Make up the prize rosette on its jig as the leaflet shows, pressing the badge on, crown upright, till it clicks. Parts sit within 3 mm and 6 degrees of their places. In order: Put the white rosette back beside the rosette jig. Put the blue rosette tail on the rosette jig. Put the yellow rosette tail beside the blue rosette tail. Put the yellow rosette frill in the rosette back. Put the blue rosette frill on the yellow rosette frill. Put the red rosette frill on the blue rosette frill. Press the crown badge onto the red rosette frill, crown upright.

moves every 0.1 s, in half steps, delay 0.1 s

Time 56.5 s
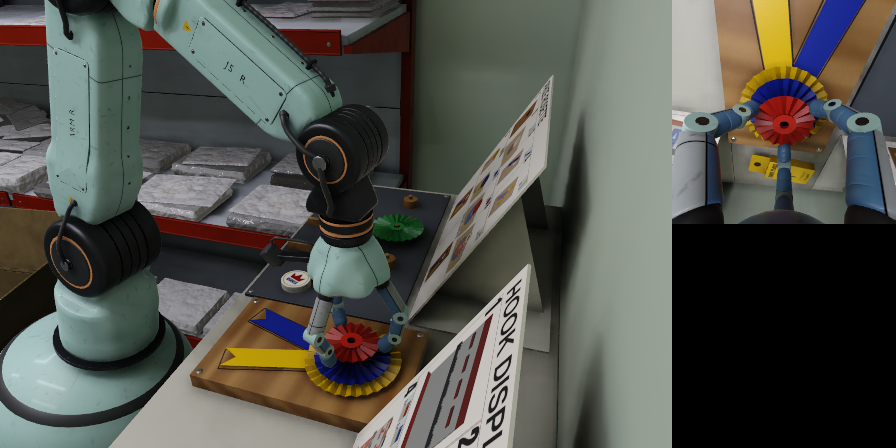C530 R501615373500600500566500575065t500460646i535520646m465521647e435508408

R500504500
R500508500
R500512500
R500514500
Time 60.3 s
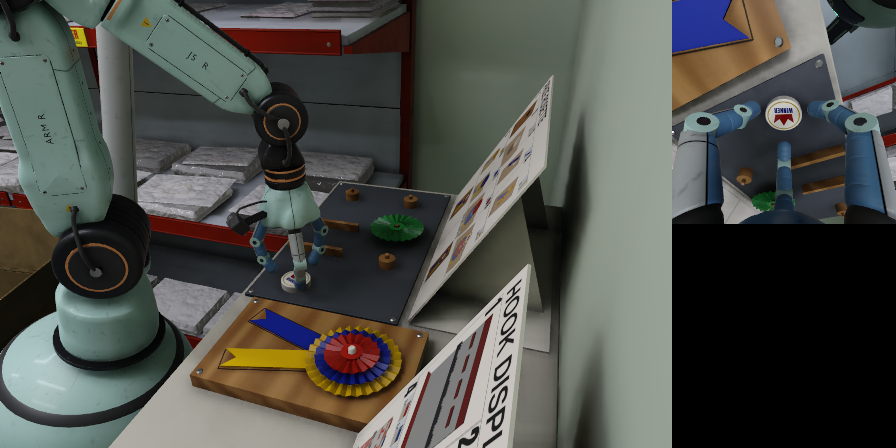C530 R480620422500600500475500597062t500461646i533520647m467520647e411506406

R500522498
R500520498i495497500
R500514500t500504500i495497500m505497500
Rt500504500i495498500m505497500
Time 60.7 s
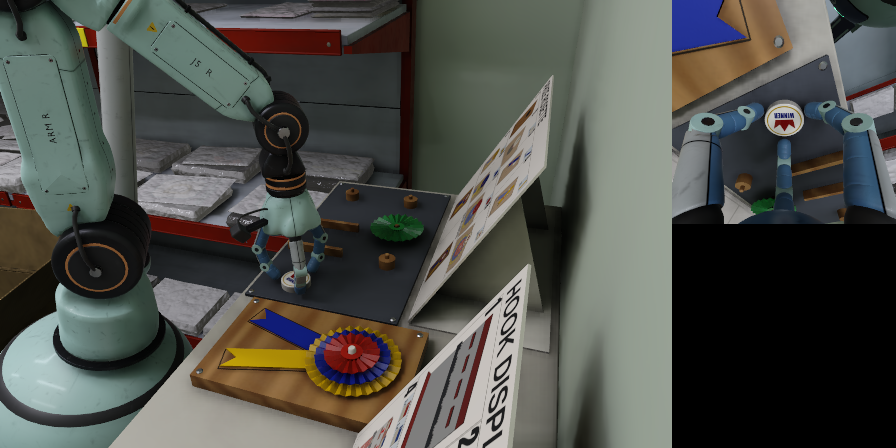C530 R480624421500600500475500597052t500466646i530517647m471517647e413506407

R500502500t500504500i495498500m505497500
Rt500504500i495497500m505497500
Rt500502499i496497498m505497498
R500500500t500507497i490494495m511493495
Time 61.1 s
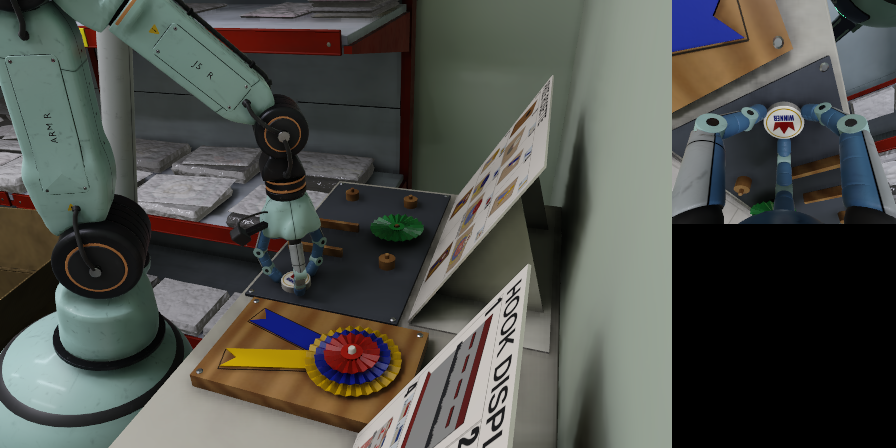C530 R479625421500600500475500597045t500469647i526515647m474515648e414506407

R500492500500506500500t500512496i484491493m517490492
R501478498500514500500t500514495i483491493m517491492
R503462493500528500500m516491493
R508448482500540502500
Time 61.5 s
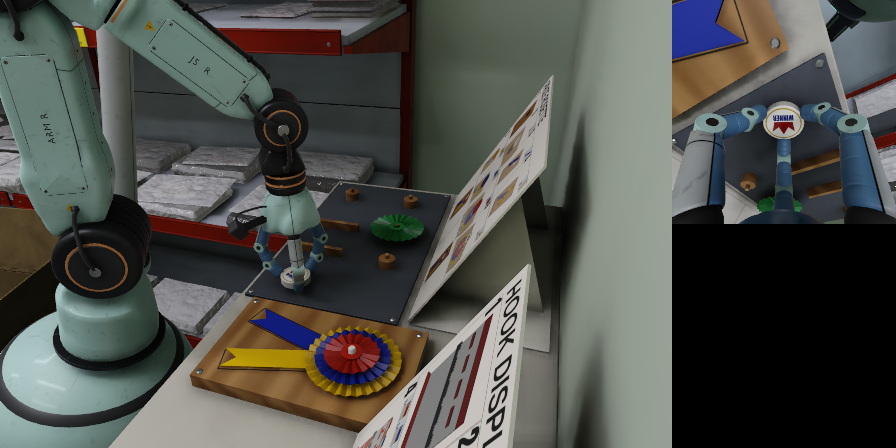C530 R480621421500600500483500599042t500470646i526514646m476514646e412506407

R520448454500544502500t500512496
R530460429500544500500
R537476415500544500500
R540490408498544500500
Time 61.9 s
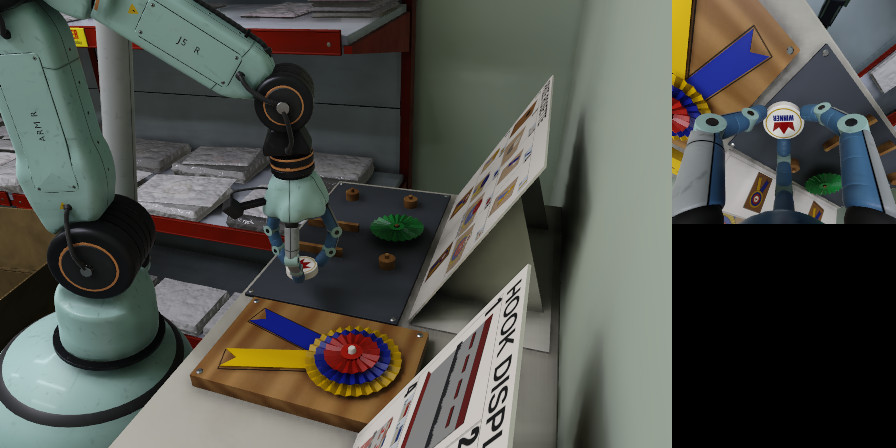C530 R485611410500600501516499599042t500470646i526514646m476514646e408506410

R541500406498544500500
R543502405498546500500
R543502405498546500500
R538504411498544500500
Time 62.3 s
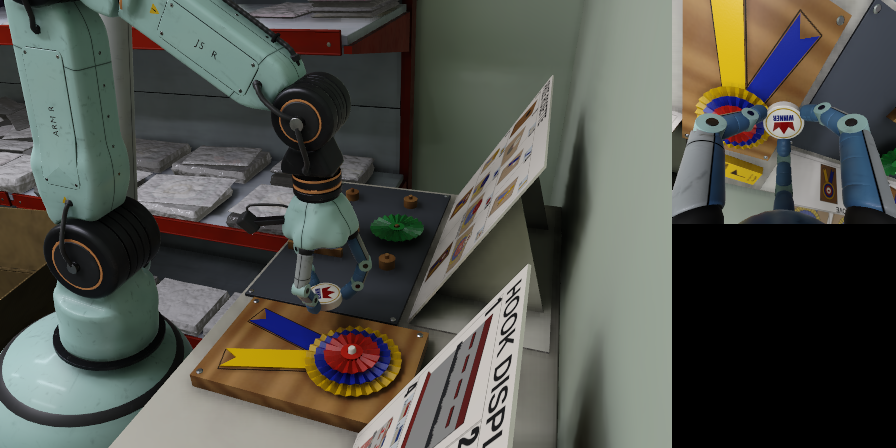C530 R494611390500600502548499588042t500470646i526514646m476514646e420506413

R534506420498546500500
R528508436498544500500
R517512461498534500500
R508514482498522499500
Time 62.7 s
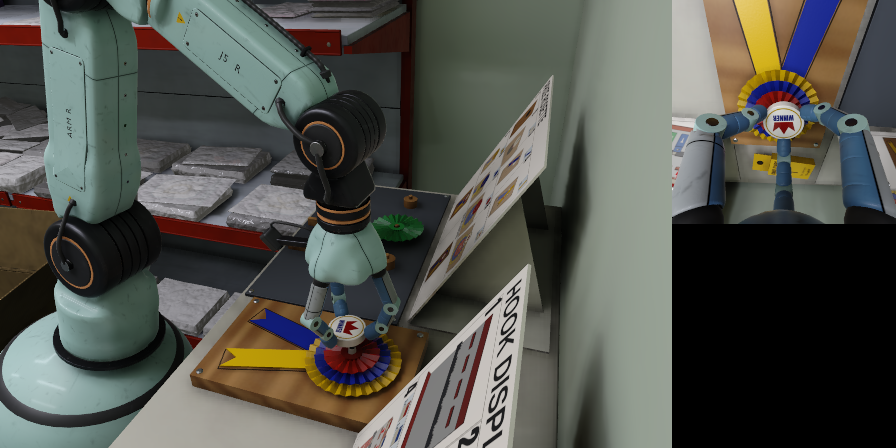C530 R501612374500600502574499567042t500470646i526514646m476514646e432508410

R503510493498512499500
hold
hold
hold
R502502500
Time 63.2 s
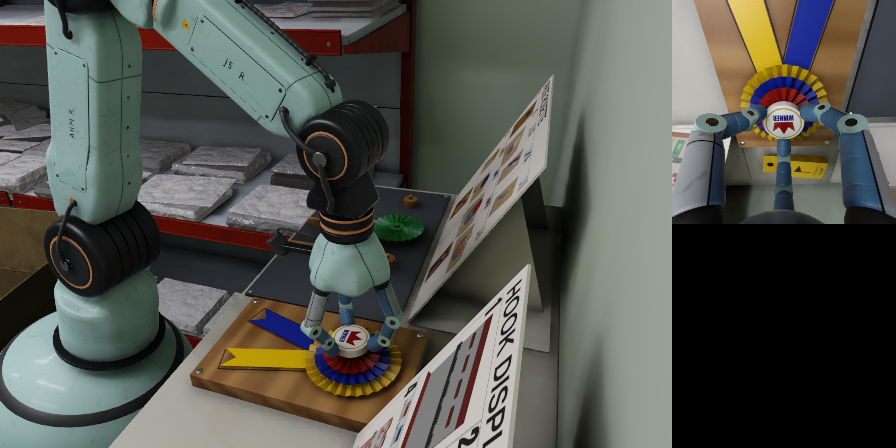C530 R502614372500600501579499561042t500470646i526514646m476514646e435508409

R502506501
R502510501
R500514500
R500514500
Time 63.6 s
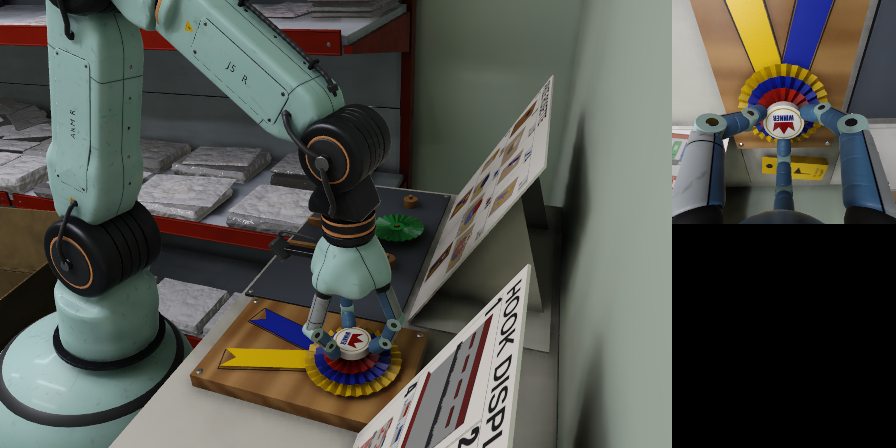C530 R502615373500600501579499562042t500470646i526514646m476514646e435508408

R500512500
R500512500
R500514500
R500512500
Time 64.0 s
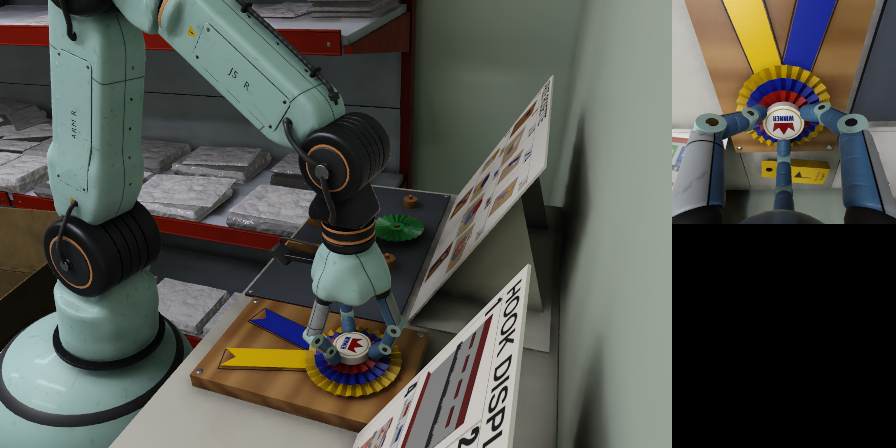C530 R502617373500600501579499562042t500470646i525514646m476514646e436509408

hold
Ri484491494m516492494
hold
Rt500509497i488493496m512494496
R500506500t500503499i496497499m504498499
R500502500t500499500i501500500m499500500
R500502500t500497500i503502500m497501500
R500502500t500495500i504503500m496502500
Rt500493500i505504500m493504500
Rt500495501i506504501m492505501
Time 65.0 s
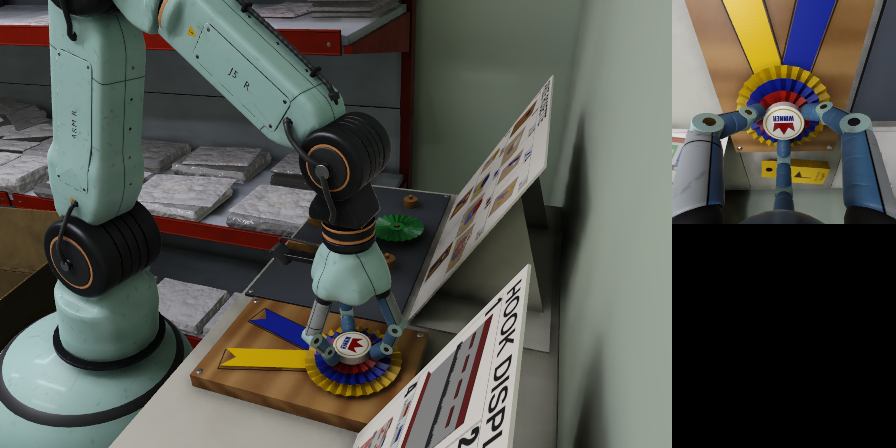C530 R502617373500600501579500562048t500467646i528515646m474515646e436509408

R500500500t500498501i506504501m492505501
R500492500m494504501
R500480500m499501500
R494460501i499500500m502499500
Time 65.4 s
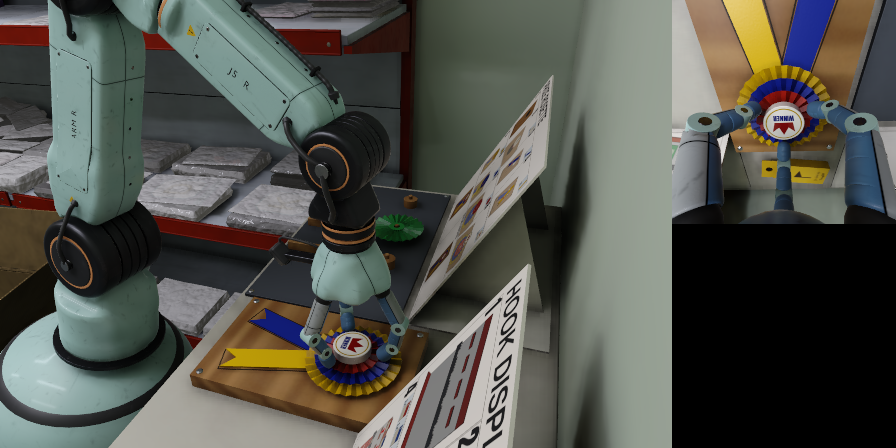C530 R502616373500600501579499562062t500462647i534519647m466520647e436509408

R485444506i498499500
R468434512
R453430517
R449440520
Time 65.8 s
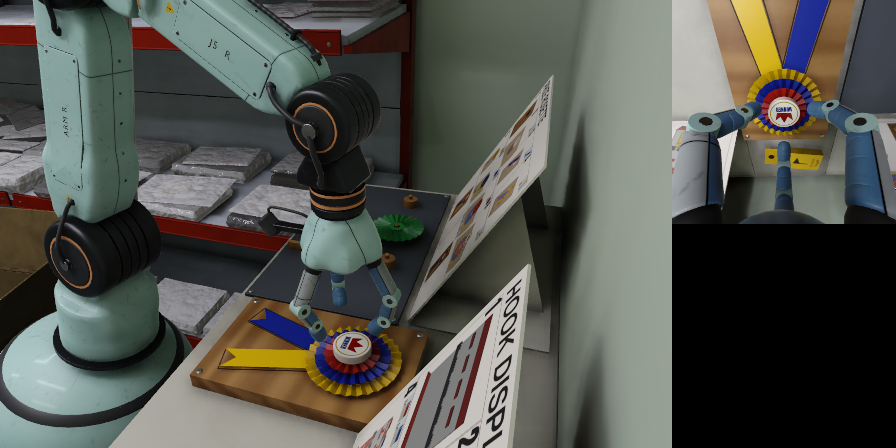C530 R498605374500600501579499562060t500463647i533519647m467519647e428507412

R457454516
R470470511
R481482507
R491492504
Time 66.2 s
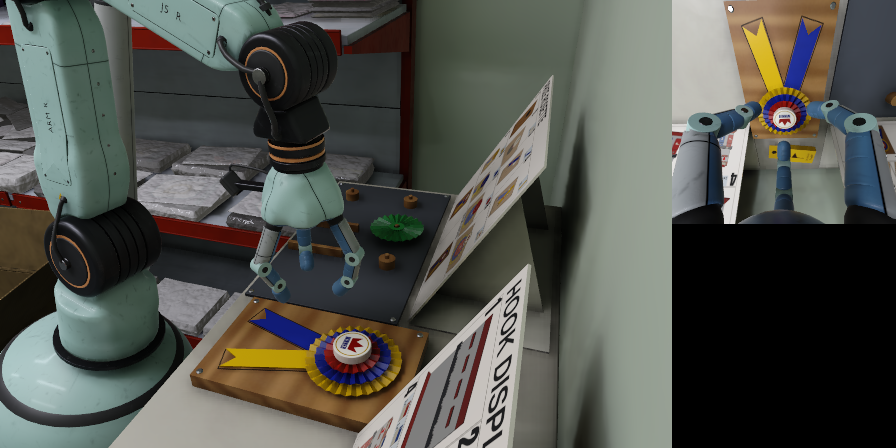C530 R489594377501600501579499562059t500463647i533519647m467519647e416506418

hold
R500500500
hold
hold
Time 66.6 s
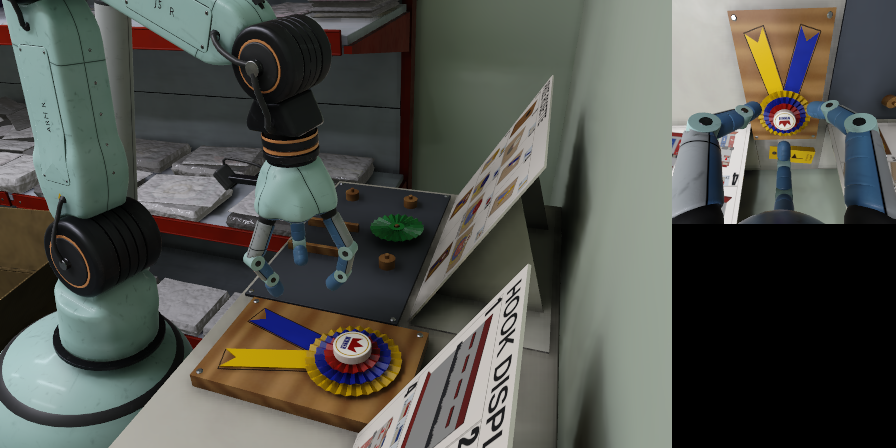C530 R488593378500600501579499562059t500463647i533519647m467519647e415506419

hold
hold
hold
hold
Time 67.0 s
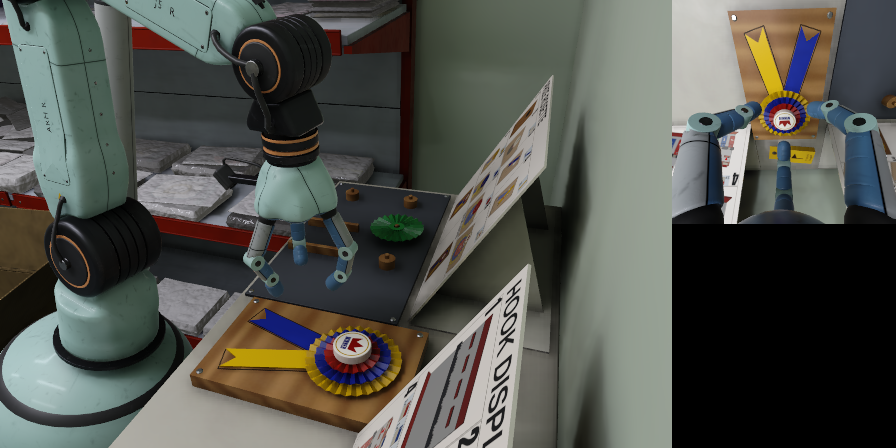C530 R488593378500600501579499562059t500463647i533519647m467519647e415506419

hold
hold
hold
hold
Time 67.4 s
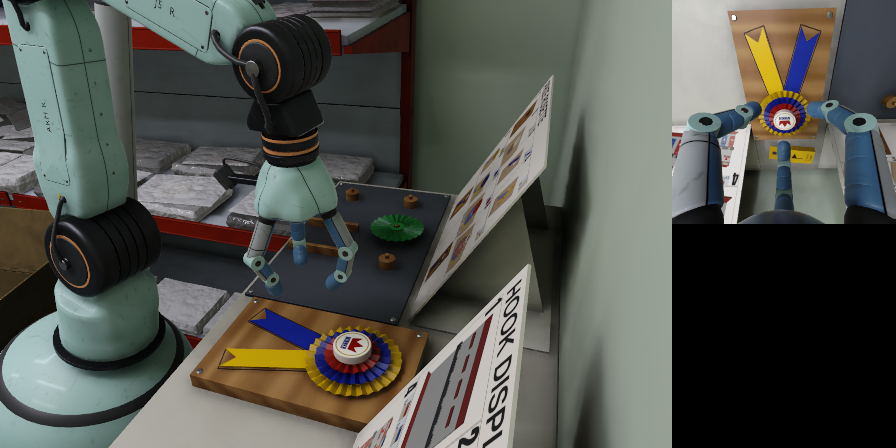C530 R488593378500600501579499562059t500463647i533519647m467519647e415506419

done
